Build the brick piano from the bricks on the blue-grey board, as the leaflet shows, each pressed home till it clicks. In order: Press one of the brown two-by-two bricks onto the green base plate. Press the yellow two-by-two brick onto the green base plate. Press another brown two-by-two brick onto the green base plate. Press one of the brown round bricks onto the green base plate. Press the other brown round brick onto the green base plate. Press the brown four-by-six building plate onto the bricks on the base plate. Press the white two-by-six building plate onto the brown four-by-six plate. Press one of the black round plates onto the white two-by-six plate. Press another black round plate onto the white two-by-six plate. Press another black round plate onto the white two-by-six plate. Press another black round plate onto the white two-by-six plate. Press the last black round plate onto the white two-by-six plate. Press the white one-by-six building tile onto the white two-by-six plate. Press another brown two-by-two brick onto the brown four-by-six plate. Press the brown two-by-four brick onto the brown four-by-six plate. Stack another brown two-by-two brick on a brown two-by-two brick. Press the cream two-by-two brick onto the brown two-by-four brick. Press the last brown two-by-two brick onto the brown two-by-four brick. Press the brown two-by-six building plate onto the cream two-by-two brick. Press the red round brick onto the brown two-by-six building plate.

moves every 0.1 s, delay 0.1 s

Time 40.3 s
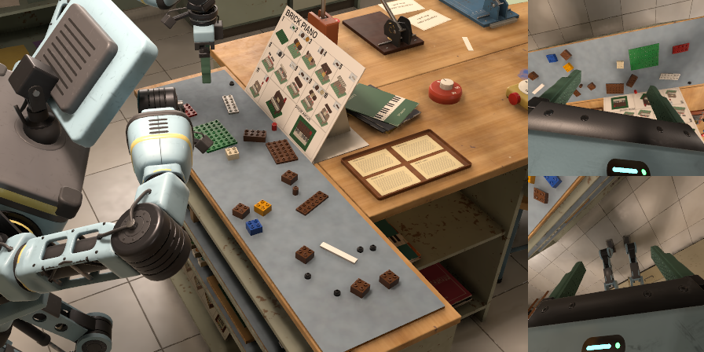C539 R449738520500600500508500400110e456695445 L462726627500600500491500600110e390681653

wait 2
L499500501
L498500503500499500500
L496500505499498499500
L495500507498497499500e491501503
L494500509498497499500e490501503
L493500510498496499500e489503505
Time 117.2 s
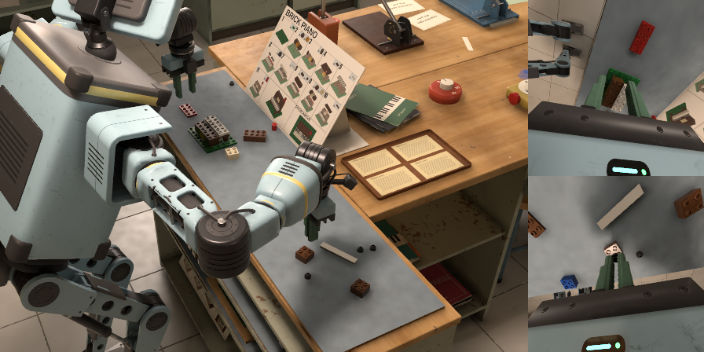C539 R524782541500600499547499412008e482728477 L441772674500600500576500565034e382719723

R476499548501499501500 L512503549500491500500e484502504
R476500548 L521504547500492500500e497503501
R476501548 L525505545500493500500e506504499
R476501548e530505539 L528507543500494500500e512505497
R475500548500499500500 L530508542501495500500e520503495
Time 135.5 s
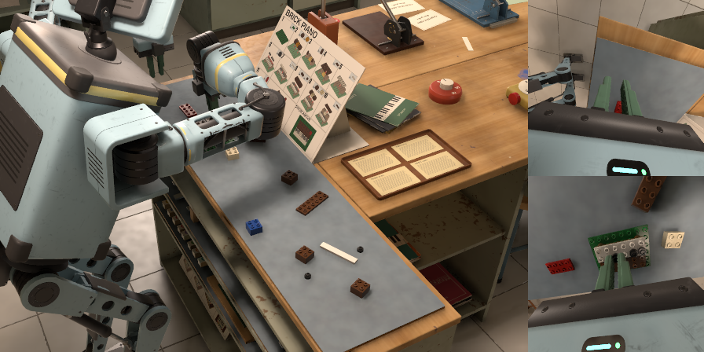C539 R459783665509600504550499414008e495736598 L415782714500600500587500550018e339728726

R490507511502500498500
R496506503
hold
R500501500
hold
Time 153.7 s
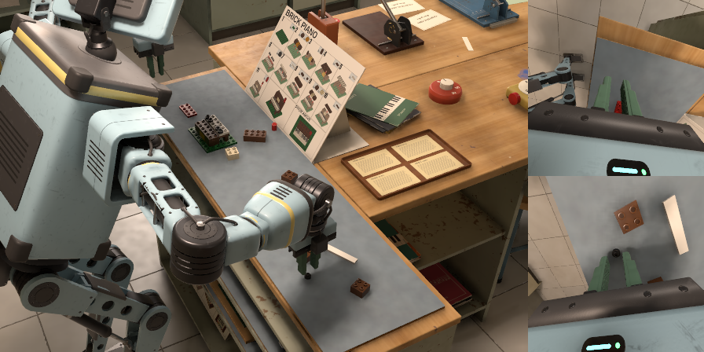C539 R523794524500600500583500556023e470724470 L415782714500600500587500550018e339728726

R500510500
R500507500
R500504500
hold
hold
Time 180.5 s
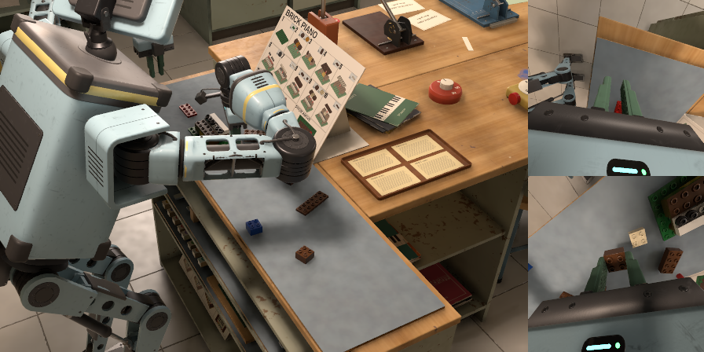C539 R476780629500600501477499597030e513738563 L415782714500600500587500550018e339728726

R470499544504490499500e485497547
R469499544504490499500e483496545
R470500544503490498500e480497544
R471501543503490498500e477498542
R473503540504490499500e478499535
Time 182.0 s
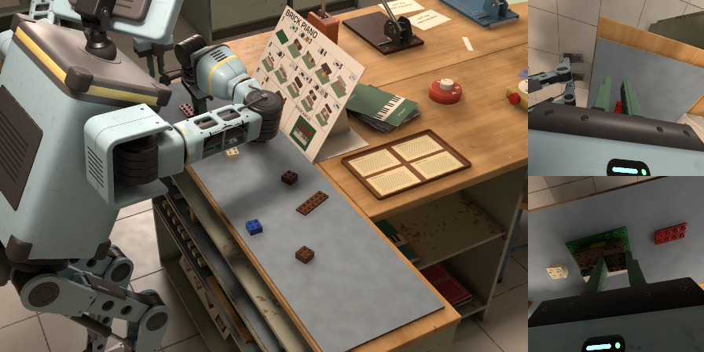C539 R452784663503599512451491587030e496738596 L415782714500600500587500550018e339728726

R500503500
R500505500
R500505500
R500505500
R500505500
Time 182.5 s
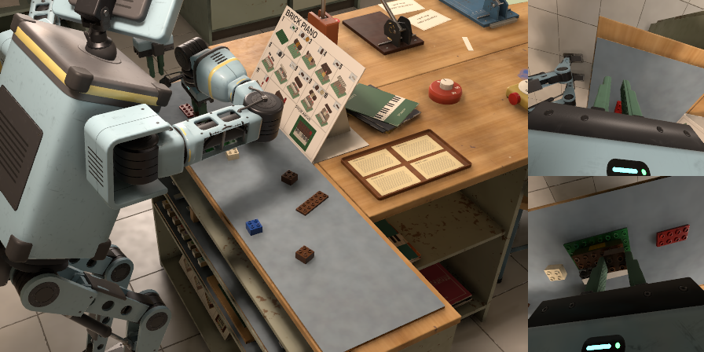C539 R452786663503599512451491587030e496739596 L415782714500600500587500550018e339728726

R500506500
R501505500
R501503501
R500502502
R500502502
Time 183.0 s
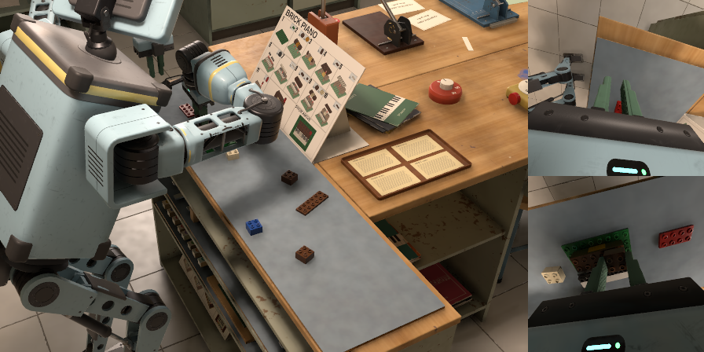C539 R452788664503599512451491587030e496741596 L415782714500600500587500550018e339728726

R501502502497500501500
R501502501490500502500
R500503501489500502500
R500505501
R500507500499500501500
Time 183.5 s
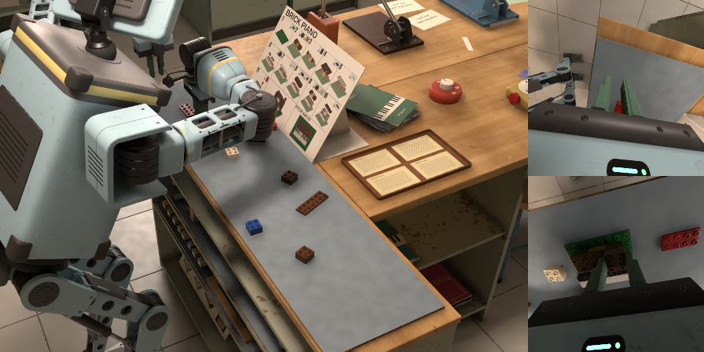C539 R453789665501600500451500587030e493740599 L415782714500600500587500550018e339728726

R500509499
R500510500
R500511499
R500513499
R500500501
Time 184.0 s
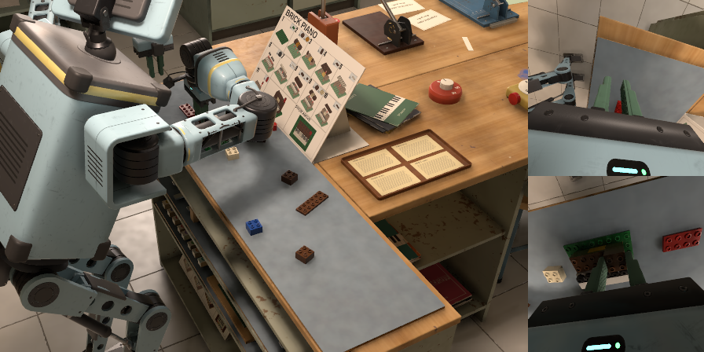C539 R453790665500600500451500587030e493741599 L415782714500600500587500550018e339728726

R500500500
R500501500
hold
hold
hold
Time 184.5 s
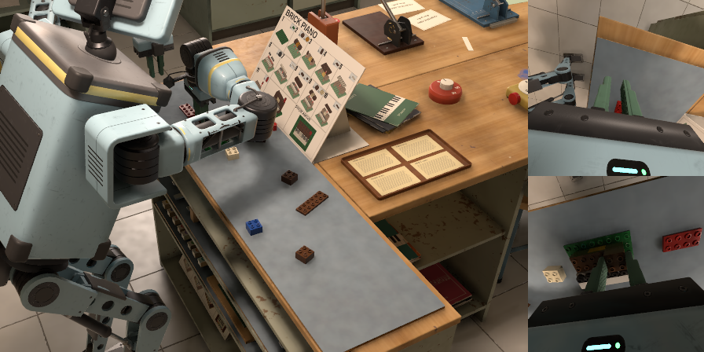C539 R453790665500600500451500587030e493741599 L415782714500600500587500550018e339728726

R500501500500500500510
R500501499
hold
R500499500
hold
R500493500
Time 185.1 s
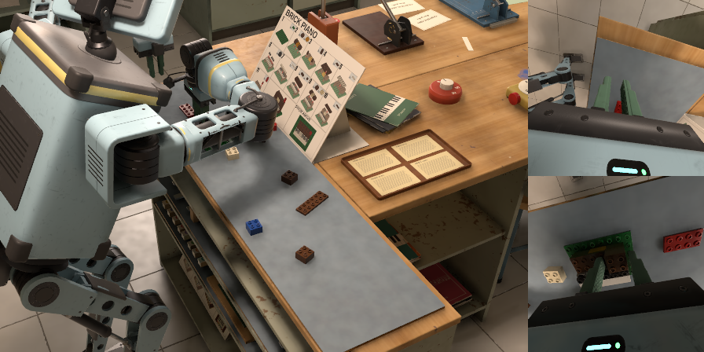C539 R453790664500600500451500587040e493741599 L415782714500600500587500550018e339728726

R501486500
R506478499500502499500
R512474498500506499500
R522480496500511500500
R533490494500515500500
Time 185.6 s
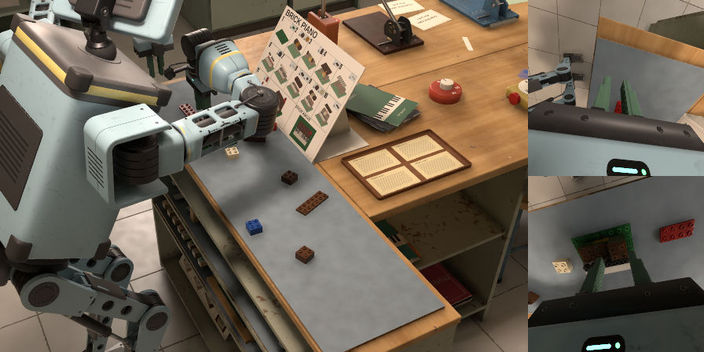C539 R456780664501600500456500590040e496736597 L415782714500600500587500550018e339728726

R537497493500516500500
R537500493500517500500
R536503493500517500500
R536506493500517500500
R537512493500516500500e511502481
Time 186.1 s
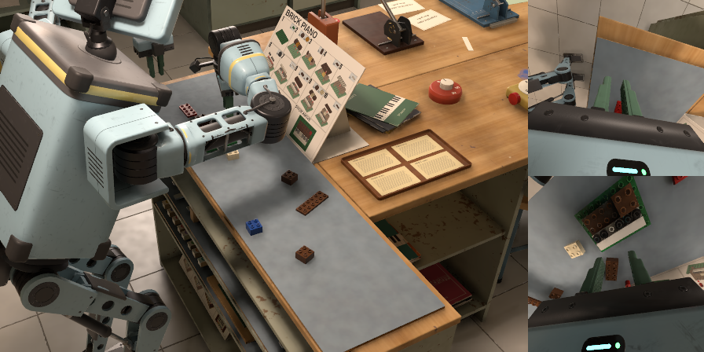C539 R474779660500600500483500599040e501736589 L415782714500600500587500550018e339728726

R536517493500516500500
R526521494500512500500
R515524497500507500500
R508519499500504499500
R502512500
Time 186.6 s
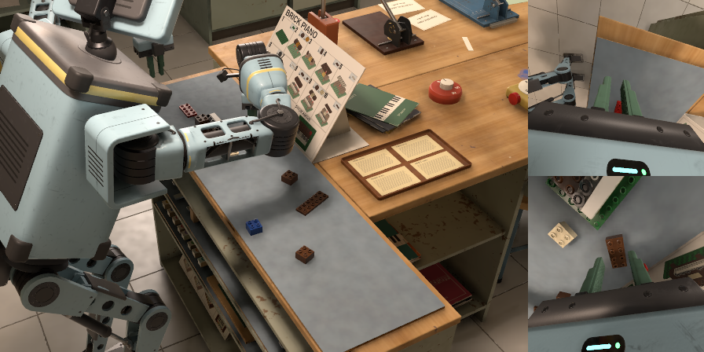C539 R490790657500600500509500600040e505741582 L415782714500600500587500550018e339728726

R500505500
hold
hold
R500502500
R500504500500501500500
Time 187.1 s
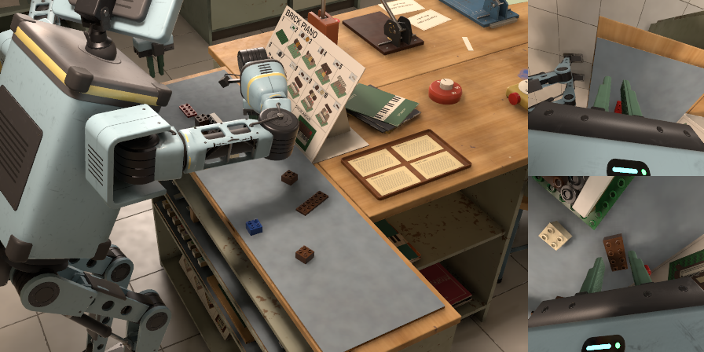C539 R491792657501600500510500600040e505742582 L415782714500600500587500550018e339728726

R500506500
R500506500
R500504500
R500502500
hold
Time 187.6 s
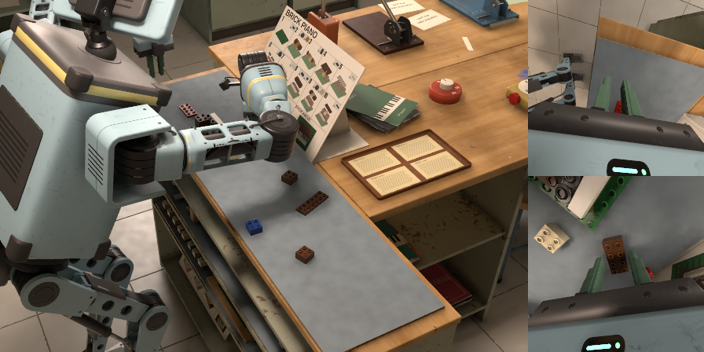C539 R491794657500600500510500599040e505743582 L415782714500600500587500550018e339728726

R500501500
hold
hold
R500500500500500500460
hold
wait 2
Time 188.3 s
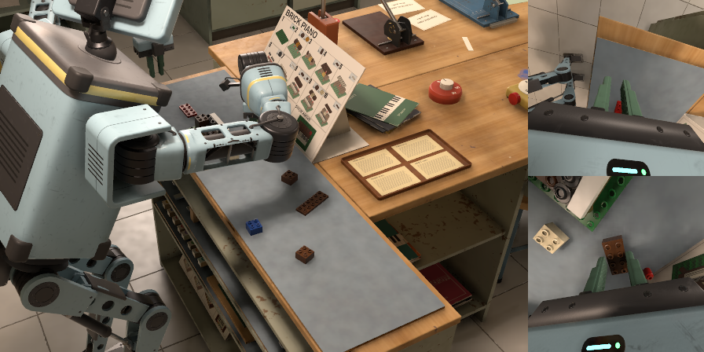C539 R491795657500600500510500599025e505743582 L415782714500600500587500550018e339728726

R500498500
R500492500
R498484500500502500500
R494475500500506501500
R489470499500509500500
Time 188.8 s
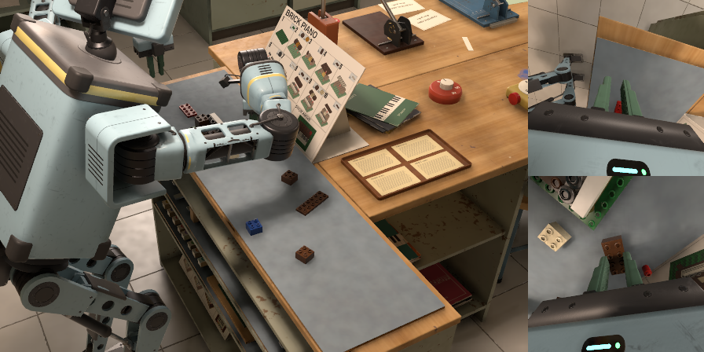C539 R490790657500600500513500599025e505741582 L415782714500600500587500550018e339728726

R484473499500513500500
R481480498500516500500
R480486498500517500500e499492503
R480491498500516500500
R480494498500516500500
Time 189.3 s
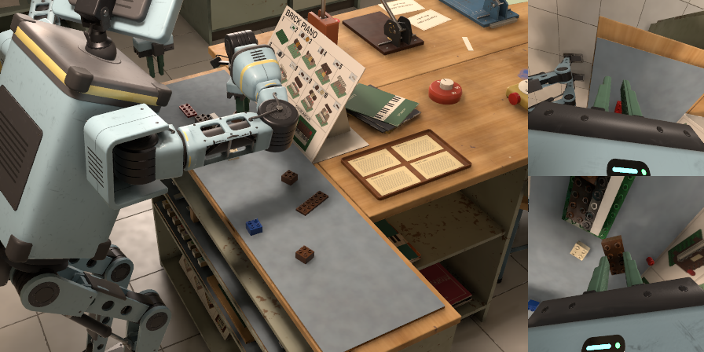C539 R481778656500600500539500592025e504736584 L415782714500600500587500550018e339728726

R481495498501517500500
R480496498502517500500
R480497497503516500500
R480499497503517500500
R480500497503517501500
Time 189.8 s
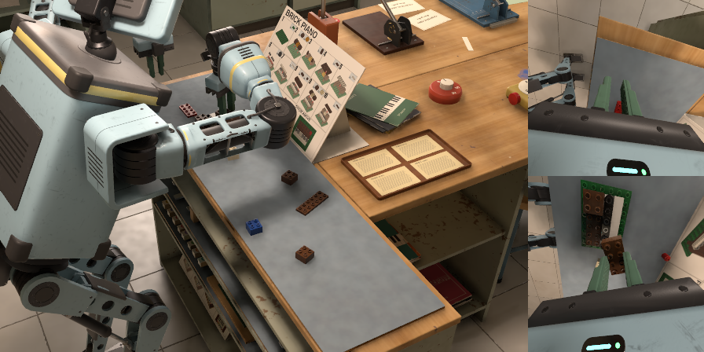C539 R471776655501600503563497577025e504737586 L415782714500600500587500550018e339728726

R479500497504516501500
R480501497504516500500
R483503497503514500500
R487505497503511501500
R493507498503506500500
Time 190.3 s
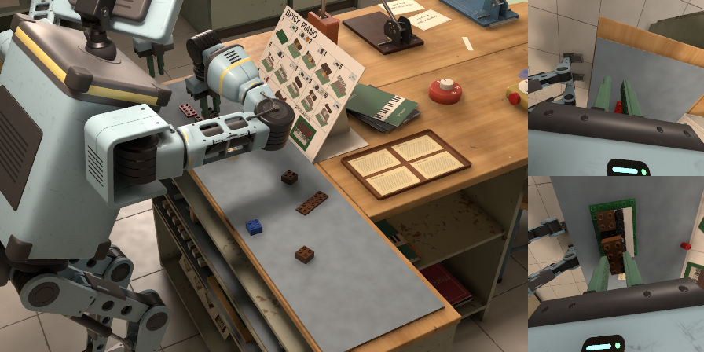C539 R460776653503600509584493554025e502739587 L415782714500600500587500550018e339728726

R497507499502503500500
hold
hold
R500500500
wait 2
R500501500
R501503501
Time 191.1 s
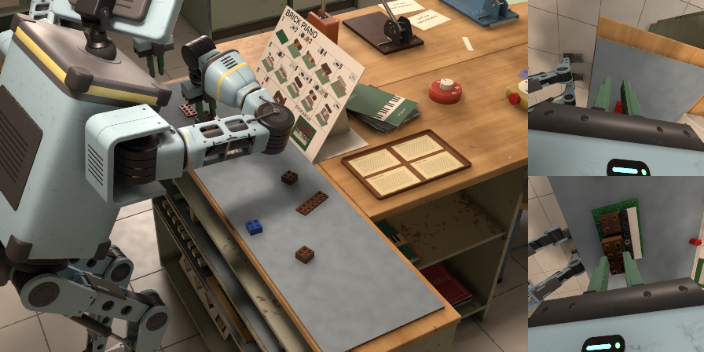C539 R458779653503599512587492549025e502741587 L415782714500600500587500550018e339728726

R501504501
R500504500e500498500
R500505500
R500505500
R500505500
